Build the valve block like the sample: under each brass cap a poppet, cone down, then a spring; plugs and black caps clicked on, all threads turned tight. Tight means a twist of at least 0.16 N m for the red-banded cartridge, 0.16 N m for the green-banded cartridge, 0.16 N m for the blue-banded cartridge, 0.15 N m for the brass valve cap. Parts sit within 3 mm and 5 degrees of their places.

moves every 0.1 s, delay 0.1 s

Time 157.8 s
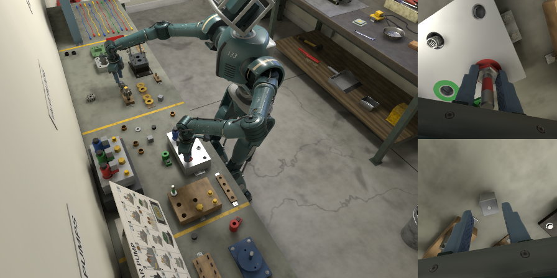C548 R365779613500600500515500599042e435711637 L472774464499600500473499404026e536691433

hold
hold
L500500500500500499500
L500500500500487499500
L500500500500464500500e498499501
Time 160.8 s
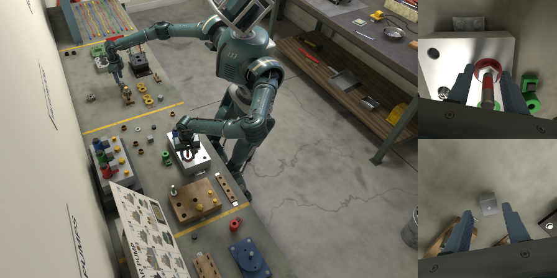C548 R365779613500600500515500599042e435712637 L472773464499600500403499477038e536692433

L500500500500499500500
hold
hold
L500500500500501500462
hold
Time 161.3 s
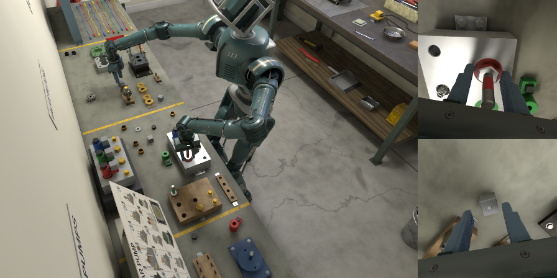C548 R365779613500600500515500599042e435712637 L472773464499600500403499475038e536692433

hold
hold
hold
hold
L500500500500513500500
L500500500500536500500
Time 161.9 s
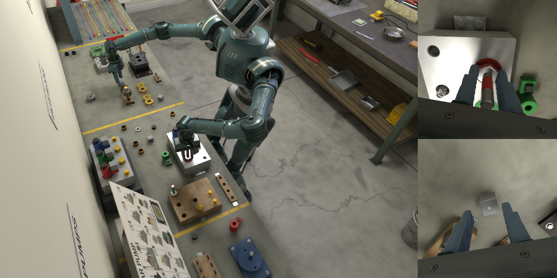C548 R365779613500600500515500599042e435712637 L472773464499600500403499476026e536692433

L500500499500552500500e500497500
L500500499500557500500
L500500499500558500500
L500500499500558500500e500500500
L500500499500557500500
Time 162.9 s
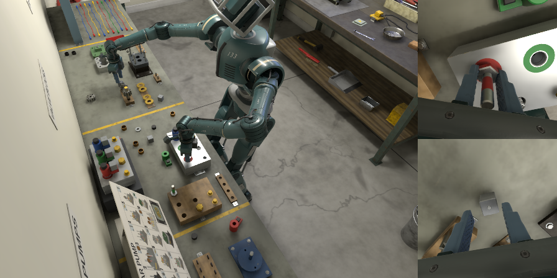C548 R365779613500600500515500599042e435712637 L472774464499600499517501599026e536692433

L499500500501558500500
L499500500501558500500e500498500
L500500500501558500500
L500500500501558499500
L500500500501558499500e500498500
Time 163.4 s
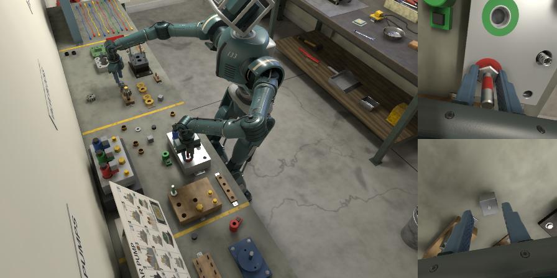C548 R365778613500600500515500599042e435711637 L472774463499600499595501530026e536691433

L500500500501558500500
L500500500500558500500
L500500500500558500500e500498500
L500500500500558500500
L500500500500558500500
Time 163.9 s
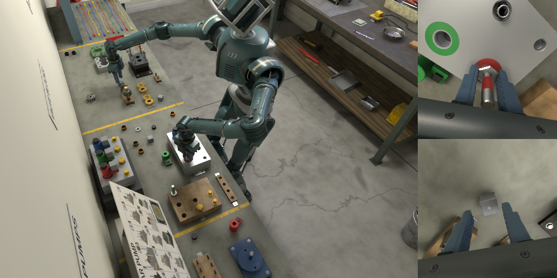C548 R365779613500600500515500599042e435712637 L472774463499600500571501429026e536691433

L500500500500558500500e500499500
L500500500500558500500
L500500500500545499500
L500500500500521499500
L500500500500505500500
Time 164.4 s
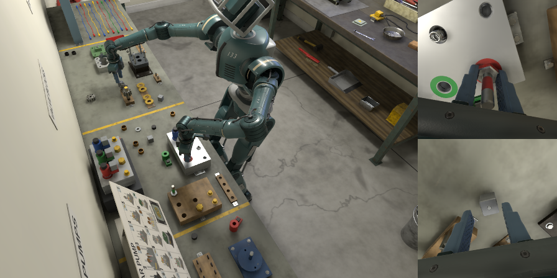C548 R365779613500600500515500599042e435712637 L472774464499600500477499403026e536691433

hold
hold
L500500500500500500512
hold
hold
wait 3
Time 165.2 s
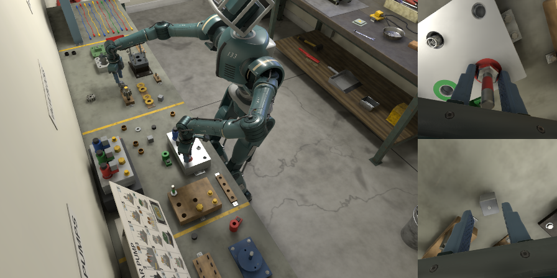C548 R365779613500600500515500599042e435712637 L472774464499600500473499404037e536691433

L500500500500488500500
L500500500500468500500e500499500
L500500500500453500500
L500500500500449500500e500499500
L501500500500448499500
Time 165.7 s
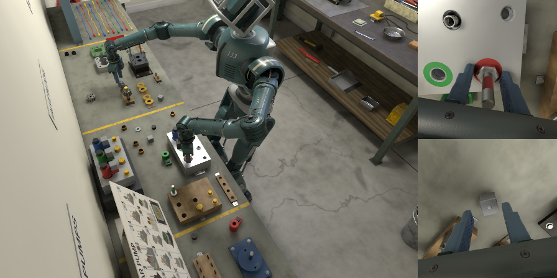C548 R365779613500600500515500599042e435711637 L472774464499600500524500403038e536691433

L500500500500448500500
L500500500500448500500e500500500
L500500500500448500500
L500500500500448500500e498498501
L500500500500448500500
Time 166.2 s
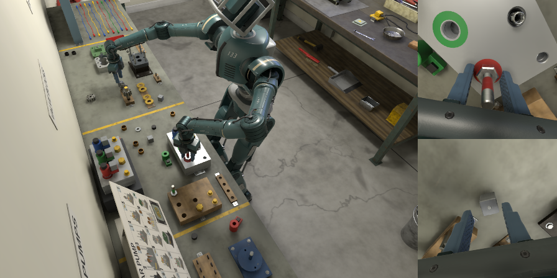C548 R365779613500600500515500599042e435711637 L472774464499600500594501466038e536691433

L500499500500448500500
L501500500500448499500
L500500500500448499500e498498501
L499500500500448500500
L500500500499448500500
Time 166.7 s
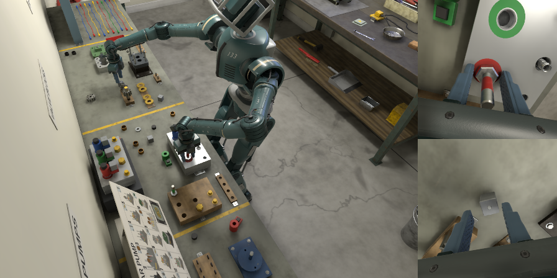C548 R365779613500600500515500599042e435712637 L472774463499600500581500559038e536691433

L501500500500448499500
L500500500500460500500
L500500500500481500500
Le498496501
hold
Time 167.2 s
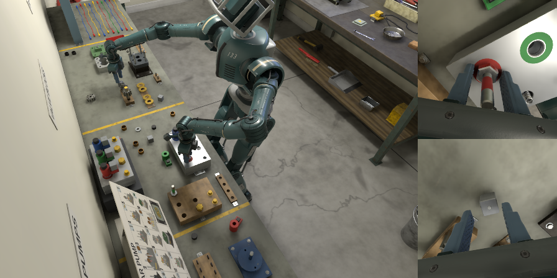C548 R365779613500600500515500599042e435712637 L472774464499600500527500596038e536692433

hold
hold
L500500500500500500462
hold
hold
hold
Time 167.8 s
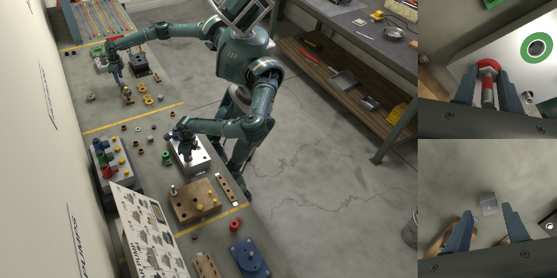C548 R365779613500600500515500599042e435712637 L472774464499600500527500596027e536691433

hold
hold
L500501500500512500500
L499501500500533500500
L499501500500547500500
L499501500500551501500e500498500
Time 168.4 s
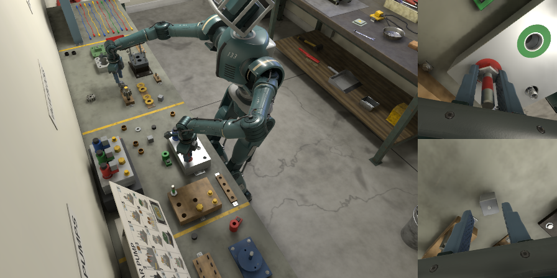C548 R365779613500600500515500599042e435712637 L472774464499600500549500587026e536691433

L499501500500552501500
L499501500500553500500
L499501500500553500500
L499501500501552501500e501499500
L499501500501552500500
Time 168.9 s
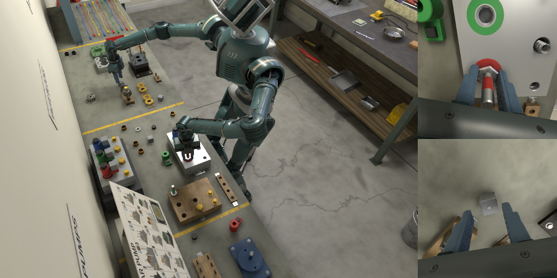C548 R365779613500600500515500599042e435712637 L472774463499600499600501508026e536692433

L499501500500553500500
L499501500500553500500e499500500
L499501500501552500500
L499501500501552500500e500498500
L499501500501552500500
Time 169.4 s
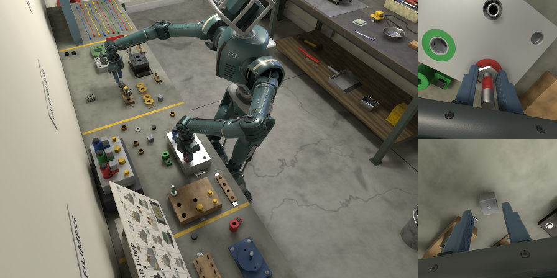C548 R365778613500600500515500599042e435711637 L472774463499600500562500421026e536691433

L499501500501552500500
L499501500501553500500e500499500
L499501500501541500500
L500501500500521500500
hold
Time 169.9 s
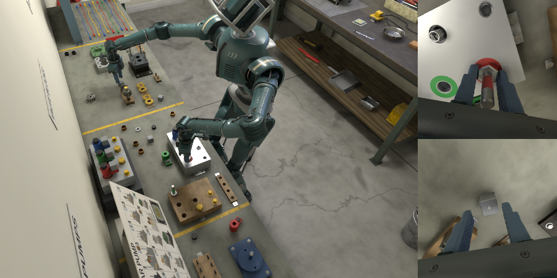C548 R365779613500600500515500599042e435712637 L472774464499600500478500402028e535691434

hold
L501501500500503500514
hold
hold
hold
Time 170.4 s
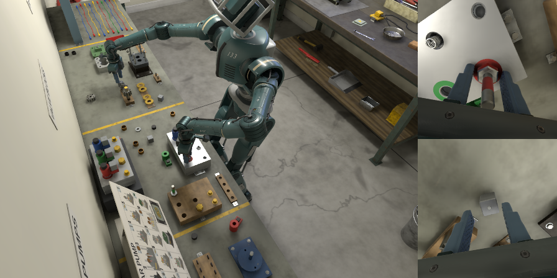C548 R365779613500600500515500599042e435712637 L472774464499600500472500404042e535691433

R500501500 L499497500
R500505502500498500500 L499483500
R501510503500496500500 L499467499500497500500
R501517502 L499455496500482500500
R500521500 L497450490500464500500e512479500
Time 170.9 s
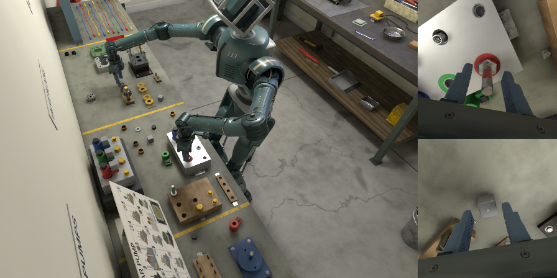C548 R365781614500600500513500599042e435712637 L472767463499600500472499404042e537688433

R500515499 L493456478501453499500e509481501
R500505500 L490469467501448499500e505488501
L487486459500447499500e500496501
L486500453499447499500e495501501
R500500500 L485513450499446499500e490506501
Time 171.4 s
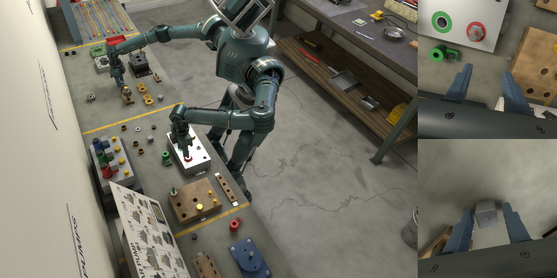C548 R365787614500600500512500599042e435715635 L468747450499600501554501416042e541681434

L485523450499446500500e485509502
L486531454499447500500e483512503
L488534460499447500500e480517503
L491534471499447500500e482515504
L494533481499451500500e485513504
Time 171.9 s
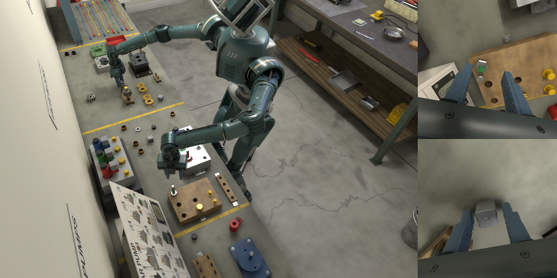C548 R365787614500600500512500599042e435715635 L460760424500600501600500502042e533687435

L497528491499470500500e490514502
L500522498499489500500e495510501
L500512500
L499504501500501500500
hold
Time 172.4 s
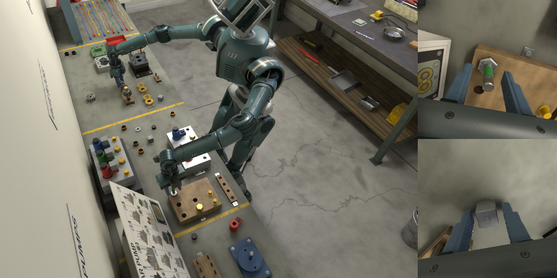C548 R365787614500600500512500599042e435715635 L459773419500600500587500549042e528692436

L501500500
L501500500
L500505500500504500500
L499510501500507500500
L500514501
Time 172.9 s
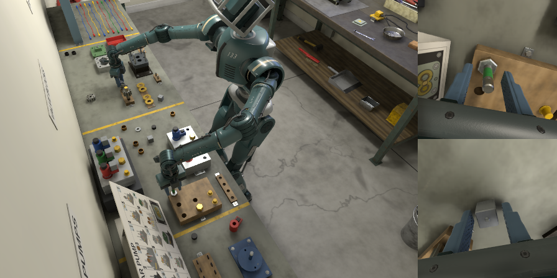C548 R365787614500600500512500599042e435715635 L459774419500600500589500546042e527693436

L500514500
L500510500
hold
hold
hold
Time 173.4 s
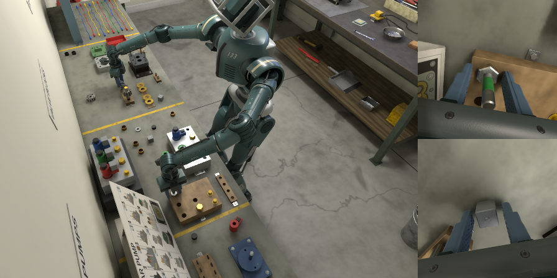C548 R365787614500600500512500599042e435715635 L459779420500600500591500542042e526696436

L500500500500500500460
L500500500500500500460
L500500500500500500461
hold
hold
hold
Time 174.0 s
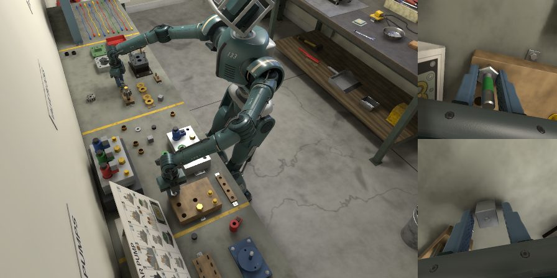C548 R365787614500600500512500599042e435715635 L459779420500600500591500542026e526696436

L500491500
L500475500
L500458500e509479498
L500446500e510474499
L500451504500488500500e508476500
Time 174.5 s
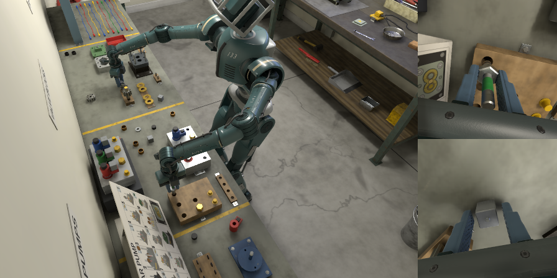C548 R365787614500600500512500599042e435715635 L459766419500600500591500542026e529691436

L501469509500465500500e507483500
L502484517500450500500e506487500
L502490526500446500500e505489500
L503492534500447499500e505488501
L504495540500448499500e504487502
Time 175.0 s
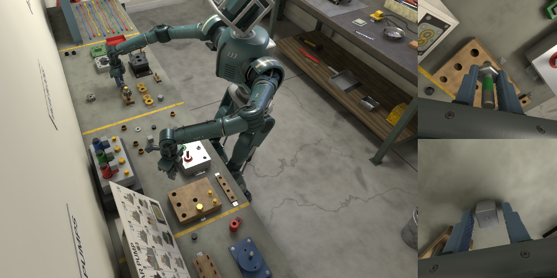C548 R365787614500600500512500599042e435715635 L460753429499600500538500593026e533682436

L505497545500448500500e502486503
L505500547500449500500e499488504
L505501547500450500500e495489505
L505503547500450500500e491488507
L505506548501449500500e487488509
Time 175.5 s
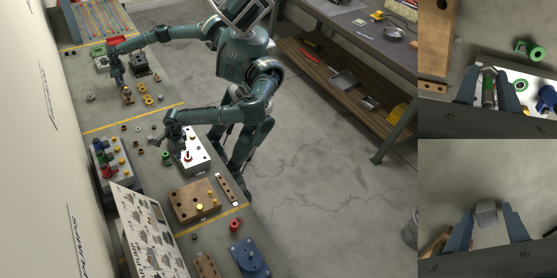C548 R365787614500600500512500599042e435715635 L462753454499600499446500584026e533675438

L504508546501447500500e485489510
L504510542500446500500e483490511
L504513535500446500500e482492512
L503516528500444500500e482494512
L502517519500451500500e486502507
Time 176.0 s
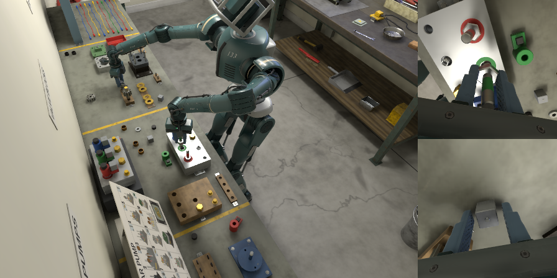C548 R365787614500600500512500599042e435715635 L465759476499600500400499501026e524669443

L501517510500465500500e493514498
L501511503500479501500e499515494
L500504500
L500500500
hold
